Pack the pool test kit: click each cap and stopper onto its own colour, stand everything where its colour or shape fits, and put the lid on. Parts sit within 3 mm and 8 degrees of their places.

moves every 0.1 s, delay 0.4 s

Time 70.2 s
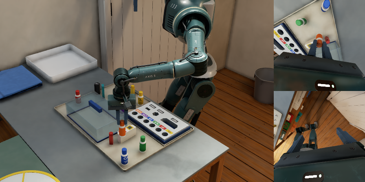C532 R497661754500600500498500600110e551604806 L487714538499600500400499491019e562642547

L507505551
L504506551501501500500
L501508550
L499509540
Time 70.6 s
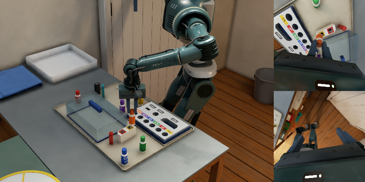C532 R497661754500600500498500600110e551604806 L495714559499600500400499491019e566632547

L499510530
L499508517
L499506509
L500504503
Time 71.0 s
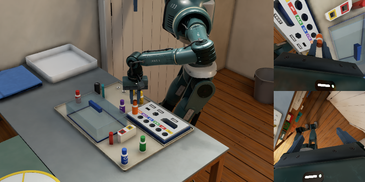C532 R497661754500600500498500600110e551604806 L497716578499600501400499492019e563639547

hold
hold
hold
L500502499
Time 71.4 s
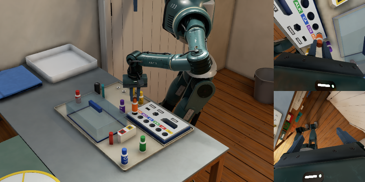C532 R497661754500600500498500600110e551604806 L497719587499600501400499492019e560648547

L500505499
L500507500
L500508500499500500500
L500509500
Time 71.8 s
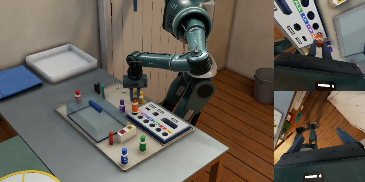C532 R497661754500600500498500600110e551604806 L497720587499600501400499492019e560648547

L500510500
L500511500
L500511500
L500507500
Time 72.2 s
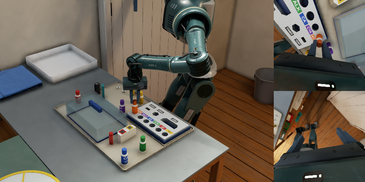C532 R497661754500600500498500600110e551604806 L497723587499600500400500492019e560650548

L500503500
hold
hold
L500501500500500500513
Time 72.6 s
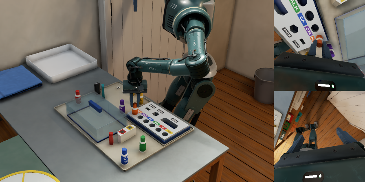C532 R497661754500600500498500600110e551604806 L497727587499600500400499492019e559652548

hold
hold
hold
L500493501
L499481501501500500500
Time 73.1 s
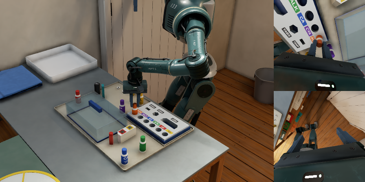C532 R497661754500600500498500600110e551604806 L497727586499600500400499492029e559652548

L488477506
L472484514
L464495519
L467502517
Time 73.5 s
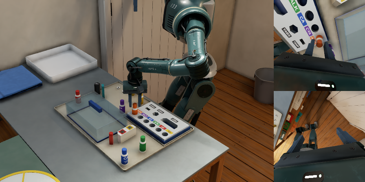C532 R497661754500600500498500600110e551604806 L497725587499600501400499492032e560651548

L478505512
L489506507
L496504503
L499502500
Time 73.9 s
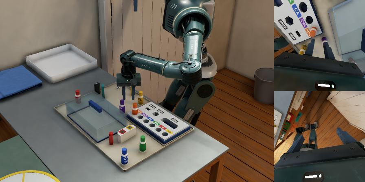C532 R497661754500600500498500600110e551604806 L486720593500600501400500492032e549666553

L499501500500500500500
hold
hold
L501508500
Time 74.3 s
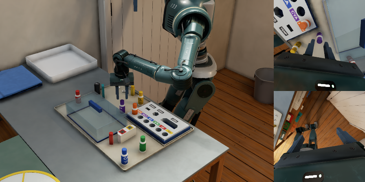C532 R497661754500600500498500600110e551604806 L481722595500600501400500492032e546670555

L501515501
L501518501e500502501
L500514500
L500508499
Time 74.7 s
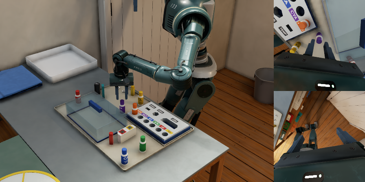C532 R497661754500600500498500600110e551604806 L481722595500600501400500492032e546670555

hold
hold
hold
L500500500500500500468
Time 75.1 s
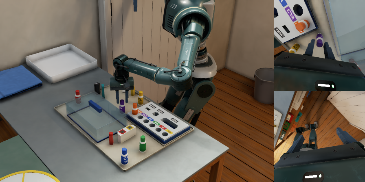C532 R497661754500600500498500600110e551604806 L481728596500600501400500492032e546671555

hold
hold
hold
hold
hold
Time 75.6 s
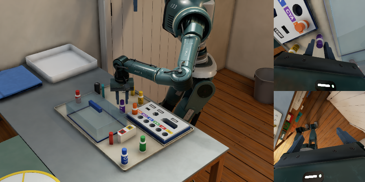C532 R497661754500600500498500600110e551604806 L482729596500600501400500492027e546671555

L500492499
L500477498
L503462493
L508454484
L516454475
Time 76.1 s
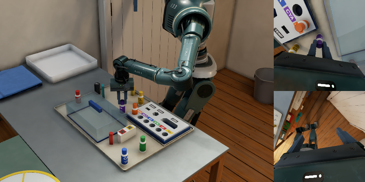C532 R497661754500600500498500600110e551604806 L482729596500600501400500492019e546671555

L524459470
L534470472
L543480478e545418495
L541500486
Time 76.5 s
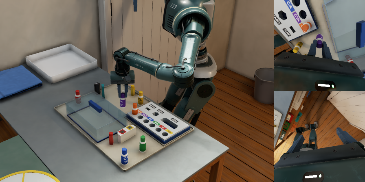C532 R497661754500600500498500600110e551604806 L484713591499600501400499492019e551660551

L526528492
L511544497
L503542499
L501528500
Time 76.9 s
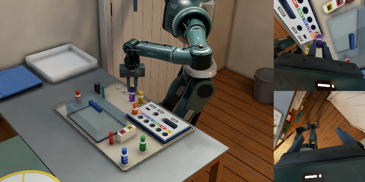C532 R497661754500600500498500600110e551604806 L499702580499600501400499492019e568630548

L501516500
L500508500
hold
hold
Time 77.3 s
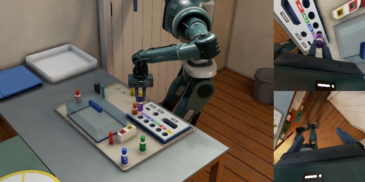C532 R497661754500600500498500600110e551604806 L503716578500600501400500492019e567632547

hold
hold
hold
L500502500
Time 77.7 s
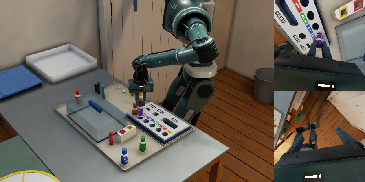C532 R497661754500600500498500600110e551604806 L504721579500600501400500492019e566634547

L500505500500500499500
L500507500
L500508499
L500509500
L500510500
L500511500
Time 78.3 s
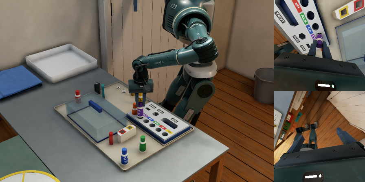C532 R497661754500600500498500600110e551604806 L504722579500600501400501492019e565636547

L500511500
L500508500
hold
hold
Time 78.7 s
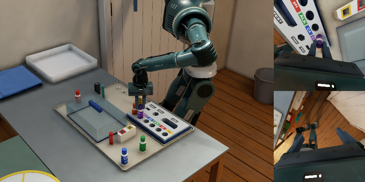C532 R497661754500600500498500600110e551604806 L504726579500600501400501492019e564639547

hold
L500501500500500500519
hold
hold
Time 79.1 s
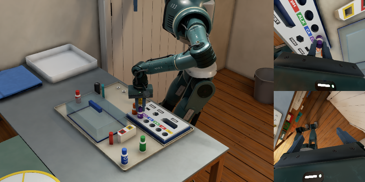C532 R497661754500600500498500600110e551604806 L504728579500600501400501492019e564640547

hold
hold
hold
L499492500500503500500
L498479502500508501500
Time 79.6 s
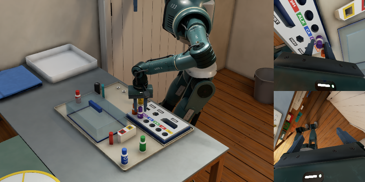C532 R497661754500600500498500600110e551604806 L504729579501600501400501492038e564640547

L492471509500515501500
L482471520500523500500
L472479529500528500500
L466490535500530500500
